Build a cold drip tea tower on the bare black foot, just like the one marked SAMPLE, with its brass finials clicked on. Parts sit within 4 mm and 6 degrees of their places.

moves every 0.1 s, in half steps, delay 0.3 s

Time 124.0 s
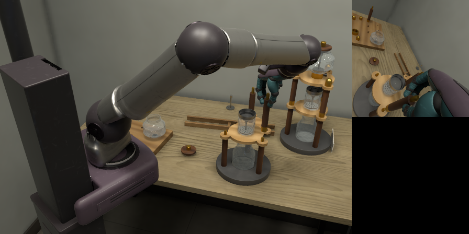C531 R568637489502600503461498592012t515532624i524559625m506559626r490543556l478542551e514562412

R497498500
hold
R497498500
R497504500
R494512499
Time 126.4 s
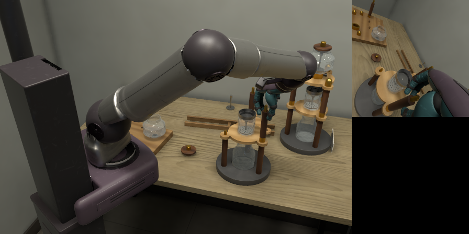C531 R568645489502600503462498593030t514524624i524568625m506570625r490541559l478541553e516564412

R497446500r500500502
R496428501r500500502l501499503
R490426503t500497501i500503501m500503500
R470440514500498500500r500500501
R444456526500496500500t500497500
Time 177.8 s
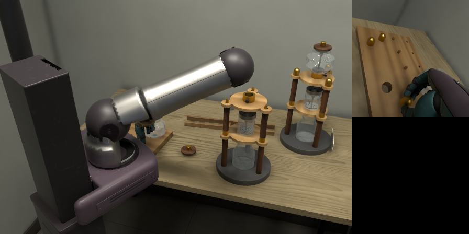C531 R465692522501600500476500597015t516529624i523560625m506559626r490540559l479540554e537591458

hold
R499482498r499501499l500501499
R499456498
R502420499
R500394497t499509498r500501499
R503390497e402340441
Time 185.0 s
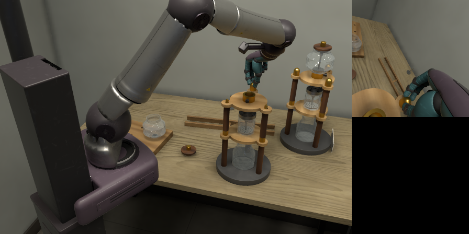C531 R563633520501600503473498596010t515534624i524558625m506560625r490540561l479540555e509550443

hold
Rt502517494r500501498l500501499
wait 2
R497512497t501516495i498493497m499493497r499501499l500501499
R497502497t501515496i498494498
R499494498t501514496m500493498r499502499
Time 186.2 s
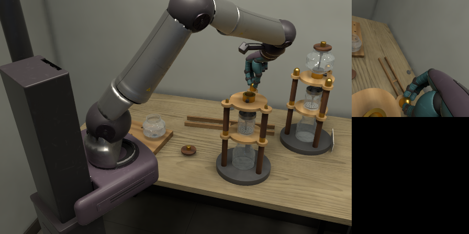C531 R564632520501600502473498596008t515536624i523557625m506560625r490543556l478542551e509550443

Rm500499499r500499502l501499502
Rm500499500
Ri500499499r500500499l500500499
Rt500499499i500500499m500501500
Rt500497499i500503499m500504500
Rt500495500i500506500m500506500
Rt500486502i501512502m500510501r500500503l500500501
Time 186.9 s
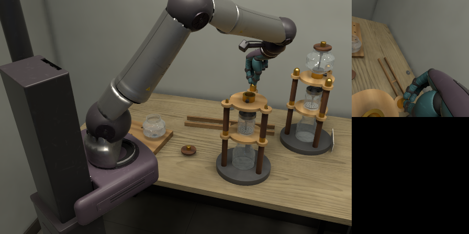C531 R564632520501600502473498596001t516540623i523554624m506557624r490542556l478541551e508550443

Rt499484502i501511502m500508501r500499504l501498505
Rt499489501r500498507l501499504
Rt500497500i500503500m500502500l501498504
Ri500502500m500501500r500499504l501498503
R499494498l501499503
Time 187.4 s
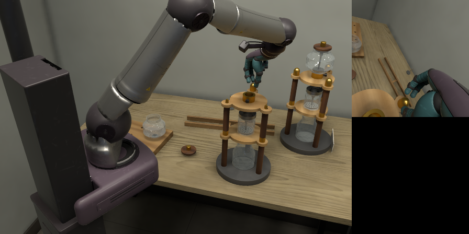C531 R564632520501600502473498596030t515523624i524568625m506568625r490540562l478540555e508550443

R499474498r500500502
R496452498t500496500i500504500m500505500
R489444499l500500501
R477452501m500503500r500500501
R447474505500496500500
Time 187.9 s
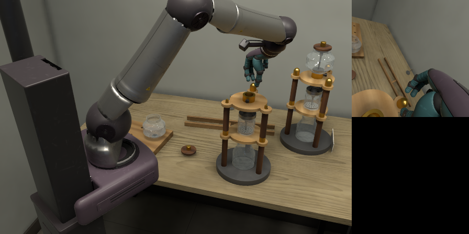C531 R563627520501600502473498596034t515522624i524571625m506572625r490540565l479539559e507549443

R417496510500494500500
R391516510499490498500
R380530512500488500500
R372538513500486500500
R372542513498486501500
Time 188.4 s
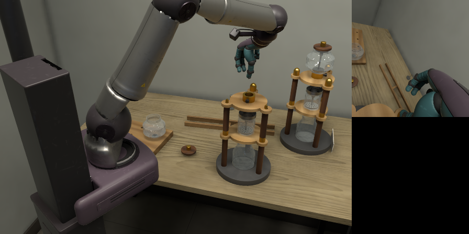C531 R549624522502600502469498595038t515520624i524573625m506573625r490540566l479538559e498543442

R372544513498486501500
R375546513500484500500
R375548513500482500500
R377548512500482500500
R375548513498482501500
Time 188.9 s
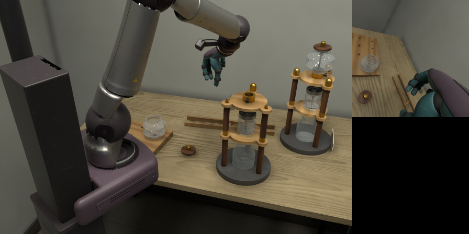C531 R524633525501600502460499592038t515520624i524573625m506573625r490540566l479538559e488538442

R377550512500482500500
R377550512500482500500
R378552510500482500500
R377552512501482502500
R380552512500482500500
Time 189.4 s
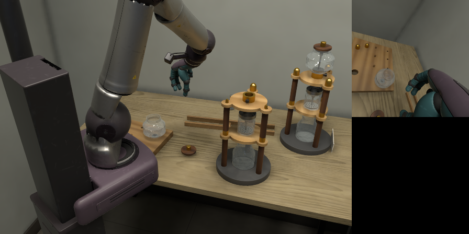C531 R495645528501600501447500585038t515520624i524573625m506573625r490540566l479538559e484537444

R380554512500480500500
R380554512500480500500
R380556512501482502500
R380556512501484502500
R380556512500484500500
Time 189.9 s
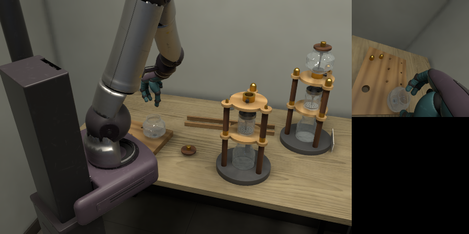C531 R468657531501600501435500576038t515520624i524573625m506573625r490540566l479538559e490540452

R381558511500484500500
R382558512500484500500
R382560512501486502500
R384562511501486502500
R386564510501488502500
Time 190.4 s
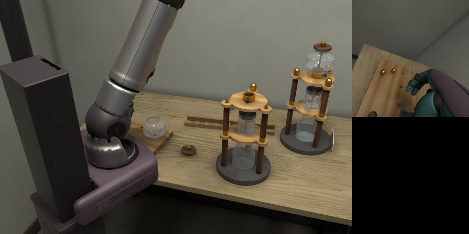C531 R445669534501600500427500568038t515520624i524573625m506573625r490540566l479538559e496548472

R396564509500490500500
R410564508500492500500
R440558503
R467548501
R489528499e516544528
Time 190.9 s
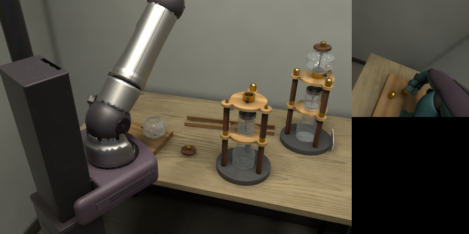C531 R420685537500600500421500561038t515520624i524573625m506573625r490540566l479538559e493562497

Re513524513
R500502497
hold
hold
R500520497
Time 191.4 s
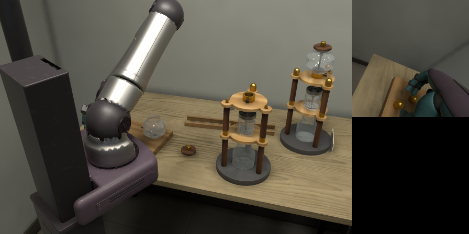C531 R417690537500600500421500561038t515520624i524573625m506573625r490540566l479538559e494570504

R500540497
R500554497
R499550498
R499534498
hold
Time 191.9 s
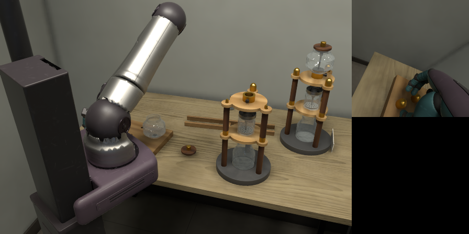C531 R417695537500600500421500561038t515520624i524573625m506573625r490540566l479538559e496576507

hold
Rt500504500i500495500m500495500
hold
Ri500495500m500495500
Rt500503501i500495500m500495500
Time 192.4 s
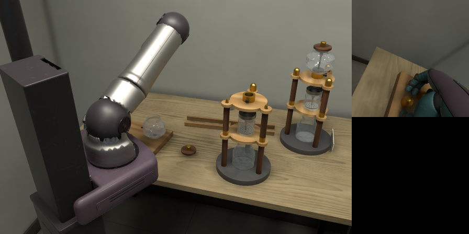C531 R417700537500600500421500561036t515521624i524572625m506572625r490540566l479538559e498582509

Ri500495500m500495500
Rt500504500i500495500m500495500
Rt500506500i500495500m500495500
Rt500506500i500495500m500495500
Rt500505500i500495500m500495500
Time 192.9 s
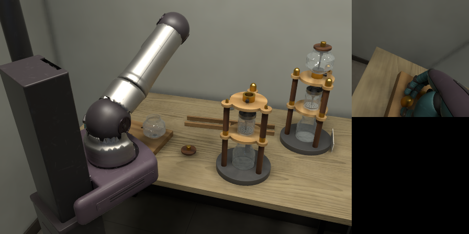C531 R417700537500600500421500561021t515527625i524563625m506563625r490540566l479538559e498582509

Rt500503499i500498499m500498499
Rt500508497i499497498m500497497r500501498l500501499
Rt501513496i499495498m500495497r500500497l501500497
R500498497t501514496r500500497l501501497
R500484497m500494498r500500497
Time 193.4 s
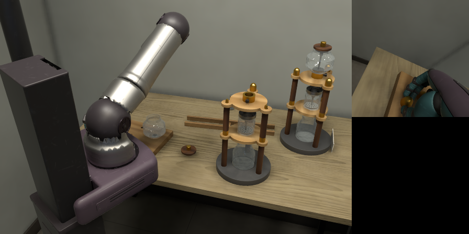C531 R417700537500600500421500561016t515529625i524560625m506561625r490540566l479539559e498582509

R500470497t501512497i498494498m499493498r500500497l501500498
R500458497i498493498m499493497r500500497l500500498
R500458497r500500497l500500498
R500470497
Rt501510497i499495498m500495498r500501497l500501498
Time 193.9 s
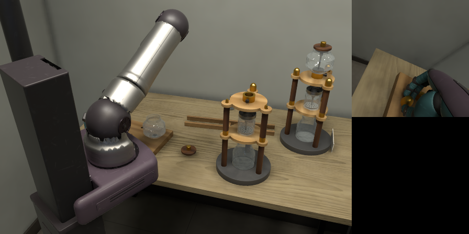C531 R417695537500600500421500561014t515531624i524560625m506560625r490540560l479539554e497577507

R499494498t501509498i499496499m500496499
Rl500501498
Rr500501499l500501499
R502494496l500501499
R509474495500502500500
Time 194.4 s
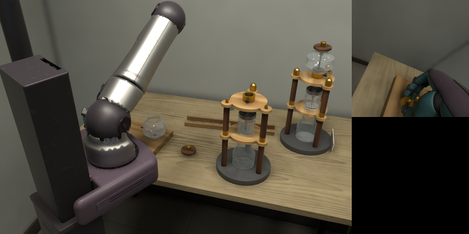C531 R417692537500600500421500561015t515531624i523560626m506561626r490541557l478541552e495573505

R521448491t501508498m500495498r499501499
R544424484500506500500
R566410476500506500500
R585410471500508500500
R594414466500510500500t500510497i499494498
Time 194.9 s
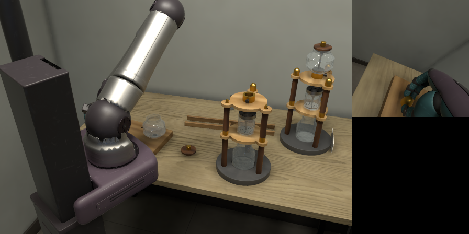C531 R420685536500600500422500562015t515530624i523560626m506561626r490542556l478542551e494564499

R600420464500510500500t500511497m500494498
R604424462500510500500t501512496i499493497m500493497e487432357
R608428464500510500500e471442360
R610432463500512500500i499494498m500494497e456448370
R611434462500512500500
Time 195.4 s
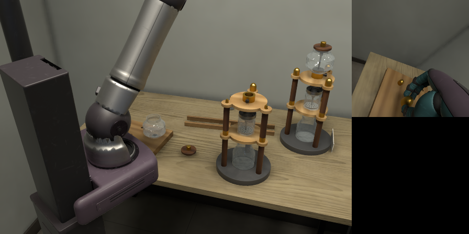C531 R441667530500600501426499568014t515531624i523560625m506560626r490542556l478542551e495546469

R611436462500512500500
R613438460498514501500
R614440462498514501500
R616442461498514501500
R617442462499514498500
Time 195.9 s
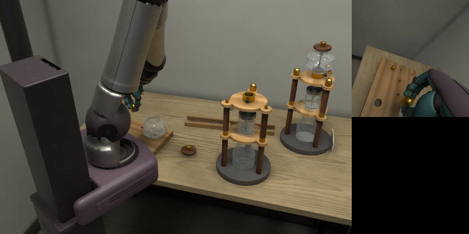C531 R467651521499600501434499575014t515531624i524560625m506560625r490542556l478542551e484536443

R617444462499514498500
R617444462499512498500
R619448461500512500500
R620448460500514500500
R620452460500514500500
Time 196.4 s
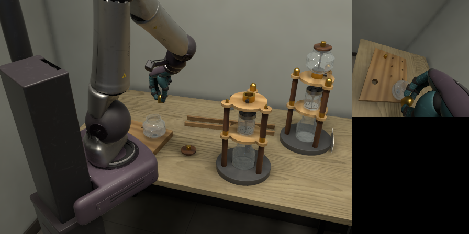C531 R490640514500600501441499581014t515531624i524560625m506560625r490542556l478542551e470533437

R620452460498514501500
R620456460498512501500
R620456460500512500500
R622460458499512498500
R622462458499512498500
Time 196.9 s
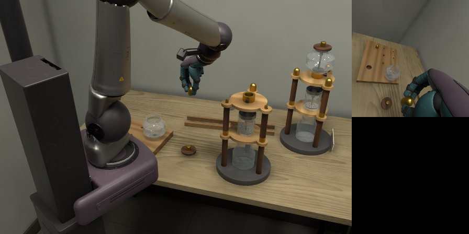C531 R516629506499600501449498586014t515531624i524560625m506560625r490542556l478542551e476535433

R623466460500512500500
R623468460500510500500
R623474460500510500500
R622482458499508498500
R614500462499508498500
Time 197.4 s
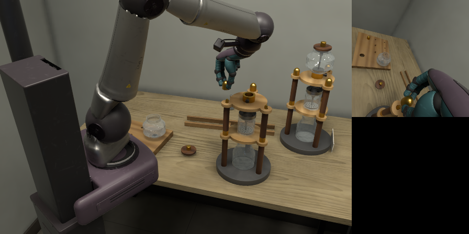C531 R545621496499600501458498591014t515531624i524560625m506560625r490542556l478542551e489540428

R601518465500506500500
R569536476500504500500
R538544486
R512546495
R502540499
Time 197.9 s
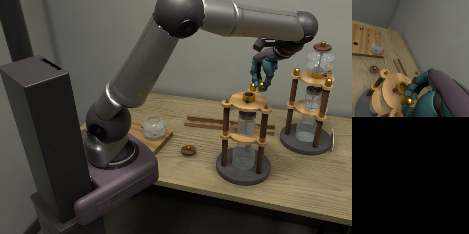C531 R567622490498600501462498592014t515531624i524560625m506560625r490542556l478542551e505549426

R497528500
hold
hold
hold
hold
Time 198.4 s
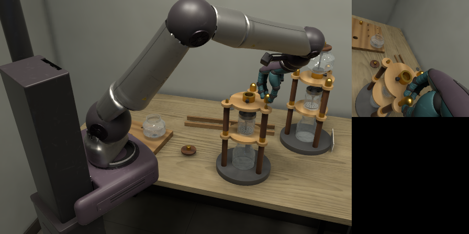C531 R568630489499600501462499593014t515531624i524560625m506560625r490542556l478542551e509552425

hold
hold
R496498501
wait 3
R499504498
R499512498
R497518500
R497518500
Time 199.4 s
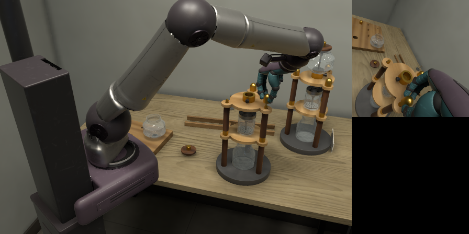C531 R568630489499600501462499593014t515531624i524560625m506560625r490542556l478542551e509552425

R497518500
R497518500
hold
hold
hold
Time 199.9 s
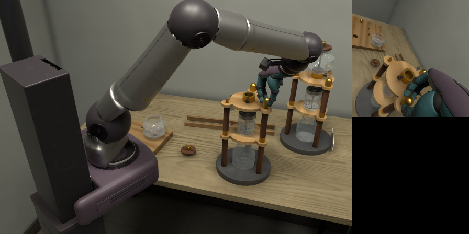C531 R568634489499600501462499593014t515531624i524560625m506560625r490542556l478542551e510553425

R499498498
hold
Rt500509498i499495499m500495498
Rt500503499i500498499m500498499
Rt500499500i500501500m500501500
Rt500497500i500504500m500503500
Rt500496500i500504500m500504500
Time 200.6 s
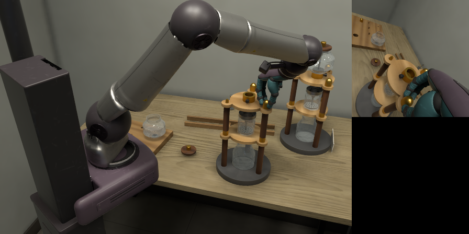C531 R568635489499600501462499593015t515530624i524560625m506560625r490542556l478542551e510553425

Rt500497500i500503500
Rt501500500i500503500m500504500r500500503l500500502
Rt500501500i500503500r500499504l500499503
Rr501497504l501497504
R499490498r500499505l501498505
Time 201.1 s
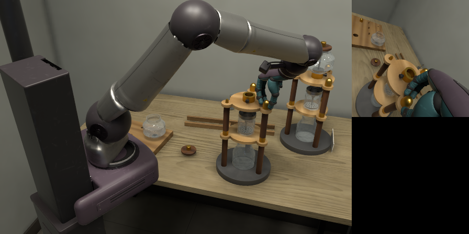C531 R568635489499600501462499593024t515526624i524564625m506565625r490542556l478542551e510553425

R499482498t500505500i500495500m500495500r500499506l501499506
R500482500i500495500
Rt500505500i500495500m500495500l500500502
Rt500504500i500495500m500495500
Rt500504500i500495500m500495500
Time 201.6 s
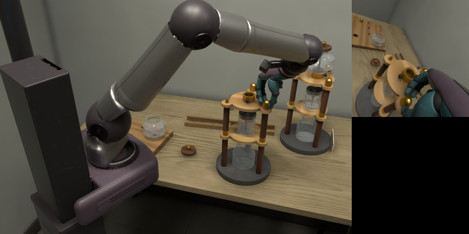C531 R568633489499600501462499593018t515530624i524563625m506563625r490540565l479539559e510553425

Rt500501500i500499500m500499500
Rt501506498i499498499m500499499r500500499l500500499
Rt501512496i499495498m500496497r500500497l501500497
Rt501515495i498493497m500494497
R497506500i499492497r500500497l501501497
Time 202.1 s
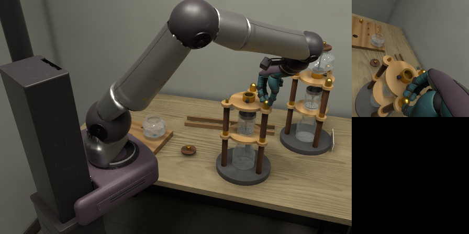C531 R569633489499600501462499593013t515532625i524560626m506559626r490540566l478539560e510553425

R497512500t501512497i499493498r500500497l501501497
R497518500
R497524497t502513496m500493497r500500497l500500498
R497524497t502515495i498492498m500492497l500500498
Rt502517494i498492497r500501497l500500498
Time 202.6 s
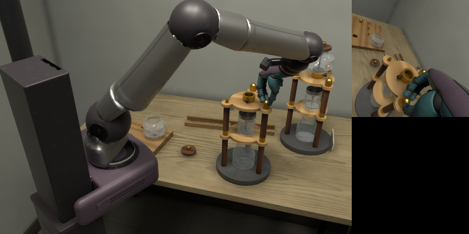C531 R569633489499600501462498593010t515534624i524559625m506559625r490540561l479540555e510553425

Rl500501498
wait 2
R499512498t502515495i498493498m499493497r500501499l500501499
R499502498t502514496
R499494498t502513496i499494498m500494498r500501499
R499486498t502512497r499502499
R497486500t502511497
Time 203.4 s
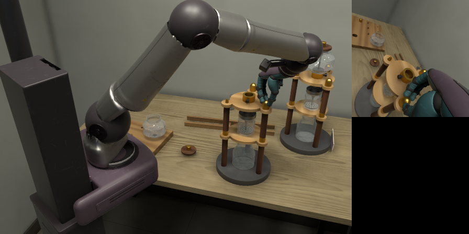C531 R568634489499600501462498593010t514534624i523559625m506559625r490541557l478541551e510553425

R497488500t501507498i499496499m500495498
Rt500503499m500497498
Rm500497499r500500501l501500501
Rt499498501i500501501m500499500
Ri500501500
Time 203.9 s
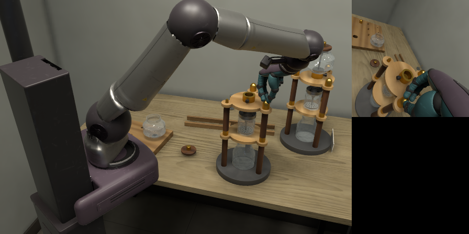C531 R568632489499600501462499593002t516539623i523555624m506557624r490543556l478542551e509553425

Rt500501500i500500499l499500500
Rt500500499i500500499m500502500r500500499
Rt500497500i500503501m500504500l500500499
Rt500495500i500506501m500506500
Rt500488501i500511501m500510500r500499504l501498502
Rt500490501i501510501m500509501r500499504l500499504
Rt500492501r500497505l501497504
Rr500499505l501499505
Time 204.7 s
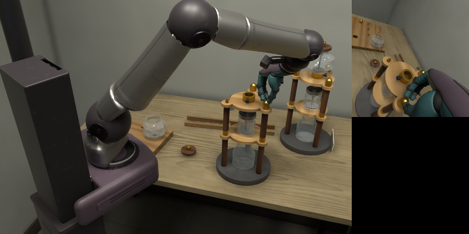C531 R568632489499600501462499593015t515533623i523562625m506563624r490542557l478541552e509552425

Ri500501500r500499505
R497494500r500501503l500501503
R497474500r500500502l500500502
R497450500t500495500i500505500m500505500
R488442502
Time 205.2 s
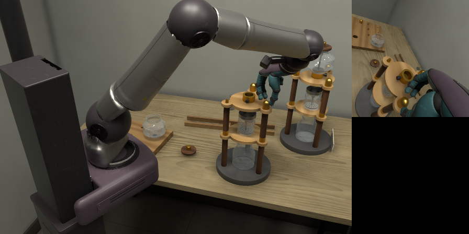C531 R568632489499600501462499593029t515525624i524569625m506569625r490540565l478539558e509552425

R475450508
R444472521i500501500m500501500
R415490532499498498500
R391506541
R379516546500496500500
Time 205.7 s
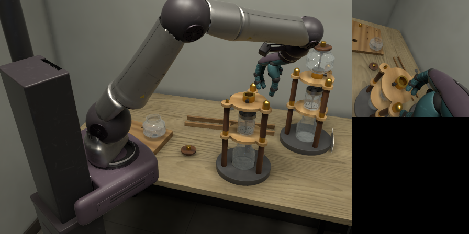C531 R565622491499600501462499593038t515520624i524573626m507574625r490540566l478539560e504548426

R376524549
R376528549
R375532547500498500500
R377534546500496500500
R377534546
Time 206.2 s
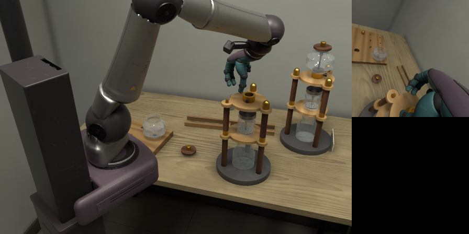C531 R540626501499600501460499592038t515520624i524573626m507574625r490540566l478539560e489540430

R377536546500496500500
R377538546500496500500
R377540546
R379540546502496499500
R381540545
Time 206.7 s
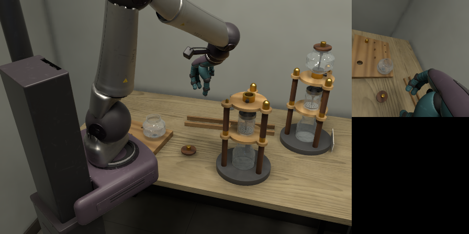C531 R511635512500600500458500591038t515520624i524573626m507574625r490540566l478539560e476535435

R381542545503496500500
R381544545501496502500
R381546545501496502500
R381546545500496500500
R381548545500496500500
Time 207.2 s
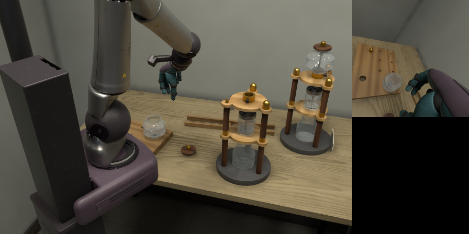C531 R487643522500600500456500590038t515520624i524573626m507574625r490540566l478539560e473534439

R384548545
R384550545503496500500
R384552545503496500500
R383554543
R385556544500496500500
